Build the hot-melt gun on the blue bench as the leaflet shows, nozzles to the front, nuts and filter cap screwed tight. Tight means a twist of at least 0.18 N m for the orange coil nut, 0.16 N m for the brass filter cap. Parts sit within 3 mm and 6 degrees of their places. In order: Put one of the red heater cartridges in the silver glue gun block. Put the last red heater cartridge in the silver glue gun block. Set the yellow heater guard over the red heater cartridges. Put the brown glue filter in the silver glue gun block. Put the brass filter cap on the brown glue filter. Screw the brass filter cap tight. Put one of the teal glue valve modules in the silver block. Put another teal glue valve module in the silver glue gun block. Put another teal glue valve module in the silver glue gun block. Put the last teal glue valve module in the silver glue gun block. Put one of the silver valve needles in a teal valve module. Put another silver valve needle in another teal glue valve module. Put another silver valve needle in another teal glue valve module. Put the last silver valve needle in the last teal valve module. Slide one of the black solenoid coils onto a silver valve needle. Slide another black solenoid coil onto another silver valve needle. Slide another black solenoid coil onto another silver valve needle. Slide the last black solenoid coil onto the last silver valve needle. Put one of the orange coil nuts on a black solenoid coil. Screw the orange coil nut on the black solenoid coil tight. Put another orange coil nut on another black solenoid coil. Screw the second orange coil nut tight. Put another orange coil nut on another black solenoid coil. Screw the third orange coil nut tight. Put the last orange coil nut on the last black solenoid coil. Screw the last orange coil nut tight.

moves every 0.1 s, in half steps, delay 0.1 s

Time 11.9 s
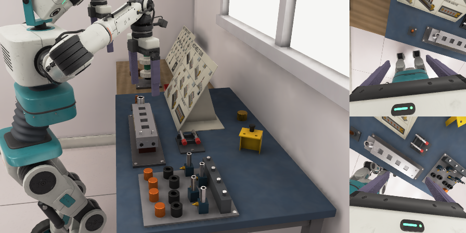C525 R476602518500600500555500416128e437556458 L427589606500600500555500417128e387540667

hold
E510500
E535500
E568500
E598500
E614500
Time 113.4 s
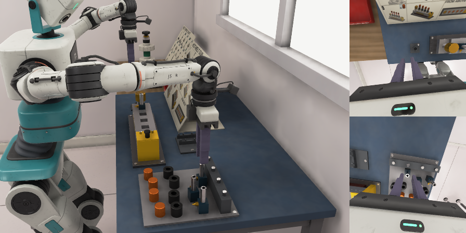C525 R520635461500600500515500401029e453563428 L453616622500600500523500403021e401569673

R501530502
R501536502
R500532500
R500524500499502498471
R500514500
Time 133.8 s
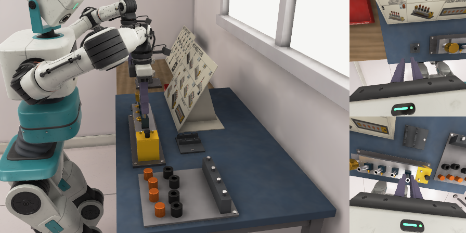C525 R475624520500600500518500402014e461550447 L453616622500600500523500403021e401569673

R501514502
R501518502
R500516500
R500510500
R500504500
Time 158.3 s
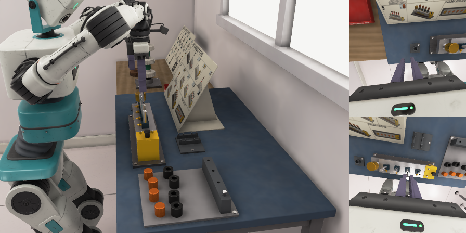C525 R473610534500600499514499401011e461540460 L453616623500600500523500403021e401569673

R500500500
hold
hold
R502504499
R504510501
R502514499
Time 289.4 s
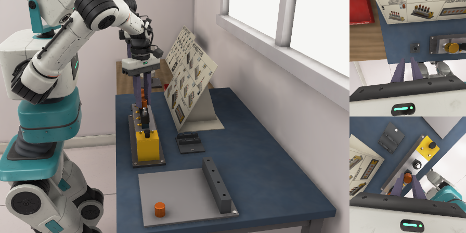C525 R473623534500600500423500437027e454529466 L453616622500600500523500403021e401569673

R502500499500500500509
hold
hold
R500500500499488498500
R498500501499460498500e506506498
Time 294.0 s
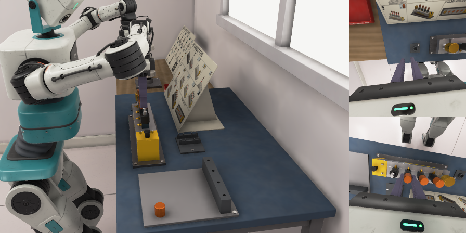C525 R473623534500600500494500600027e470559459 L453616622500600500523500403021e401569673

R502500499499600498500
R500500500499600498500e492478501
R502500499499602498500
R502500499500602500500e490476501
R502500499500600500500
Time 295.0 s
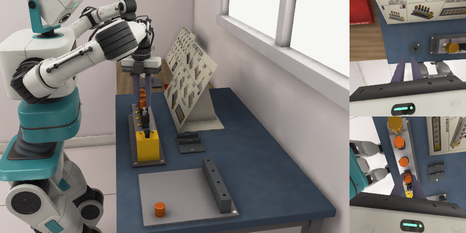C525 R473623534499600500595501469027e466548459 L453616622500600500523500403021e401569673

R502500499499600498500e485472505
R502500499499602498500
R502500499499602498500e484470508
R502500499499600498500
R502502499499600498500e480468511
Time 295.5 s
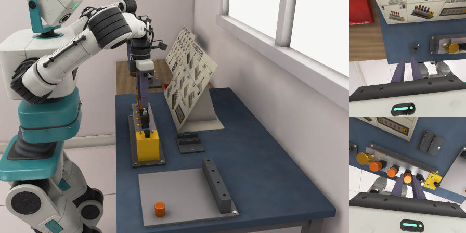C525 R473623534499600500527500404027e462540461 L453615622500600500523500403021e401569673

R502502499499602498500
R502502499499602498500e477468514
R501502497500596500500
R501502497500584500500
R502502499499564498500e483476512
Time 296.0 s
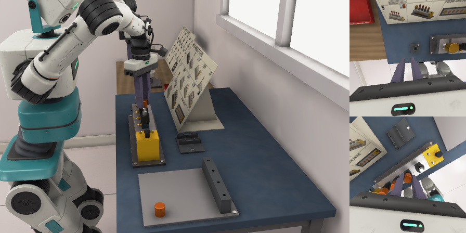C525 R473623534499600501438500421027e456533464 L453616623500600500523500403021e401569673

R500502500499532498500
hold
hold
R502502499500500500515
R502502499500500500509
hold
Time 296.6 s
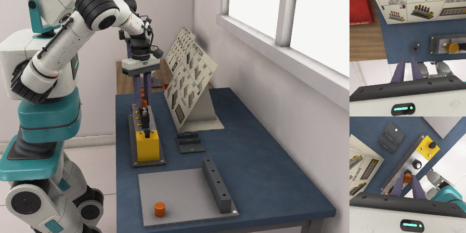C525 R473623534500600500422500437027e454530466 L453616622500600500523500403021e401569673

hold
R500500500500496500500
R498498501500474500500
R500498500500446500500
R500500500500422500500e515522489
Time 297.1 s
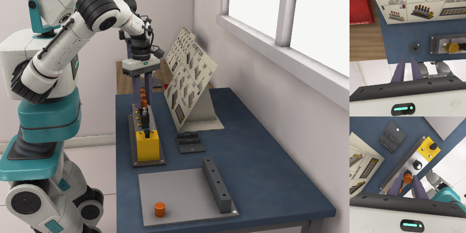C525 R473623534500600500428500431036e455531465 L453616622500600500523500403021e401569673

R500500500500406500500
R500500500500400500500
R500502500500400500500e520528489
R500502500500400500500
R498500501499398498500
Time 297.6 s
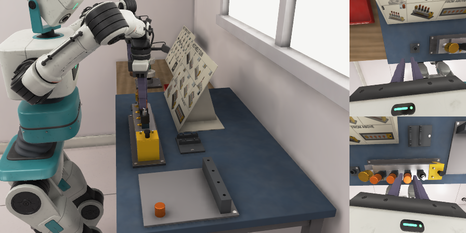C525 R473624534500600501507501400036e460538461 L453615622500600500523500403021e401569673

R500500500499398498500e513524496
R500500500498400501500
R500500500498400501500
R500500500500400500500e511522496
R500500500500398500500
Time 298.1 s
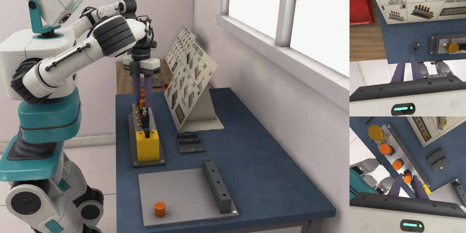C525 R473624534500600500587500450036e465546460 L453616622500600500523500403021e401569673

R500500500500398500500
R500500500500400500500e510520499
R502500499499400498500
R500500500499398498500
R500502500498398501500e509520501
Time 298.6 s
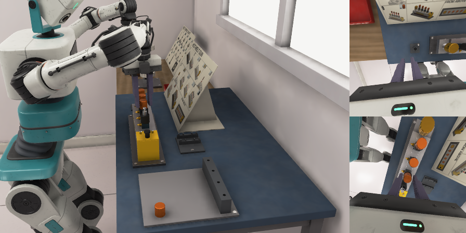C525 R473623534500600500590500544036e468552459 L453615622500600500523500403021e401569673

R500500500498400501500
R498500501500400500500
R500500500500400500500e506518498
R502500499500398500500
R500500500500398500500e506518500
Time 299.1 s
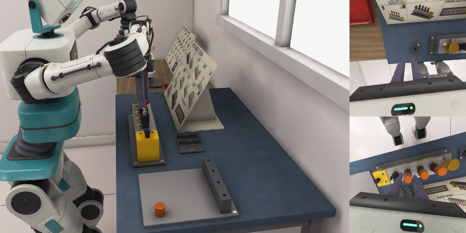C525 R473624533500600500514500599036e470558459 L453616622500600500523500403021e401569673

R500500500500400500500
R500500500500410500500e504512501
R500502500500424500500
R500500500500452500500
hold
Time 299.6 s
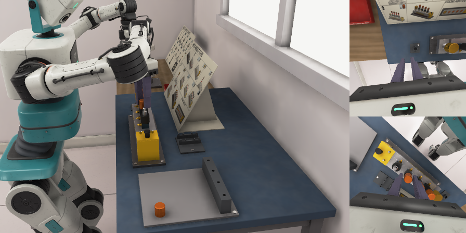C525 R473624534500600500432500573036e471563459 L453615622500600500523500403021e401569673

hold
R500500500500500500464
hold
hold
hold
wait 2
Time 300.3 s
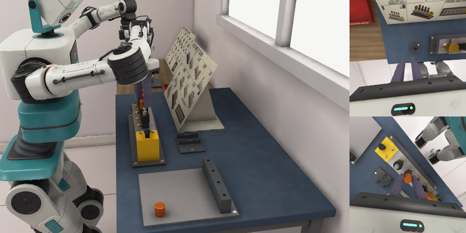C525 R473623534500600500426500568027e472563459 L453616622500600500523500403021e401569673

R500500500500502500500
R500500500500526500500
R500500500500558500500
R500500500500582500500e494480500
R500500500500598500500
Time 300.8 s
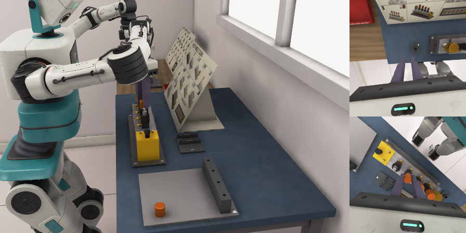C525 R473623534500600500443500582027e471563459 L453616622500600500523500403021e401569673

R500500500500606500500
R500500500499606498500e492476501
R500500500499606498500
R502500499500608500500
R502500499500608500500e492478501
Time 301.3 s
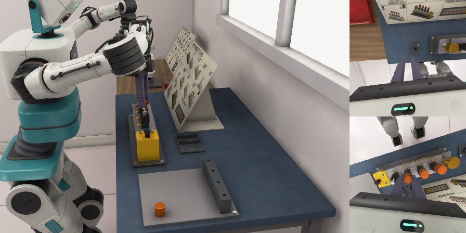C525 R473624534500600500538500593027e469557459 L453616622500600500523500403021e401569673

R502500499500606500500
R500502500500606500500e490476501
R500502500500608500500
R500502500499606498500e489474504
R502502499499606498500
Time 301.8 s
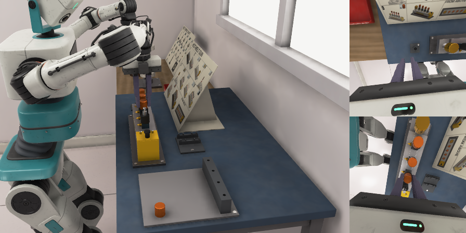C525 R473624534499600500599501515027e467551459 L453615622500600500523500403021e401569673

R502502499500608500500e486474503
R502502499500608500500
R502502499499606498500e485470505
R502502499499606498500
R502502499499606498500
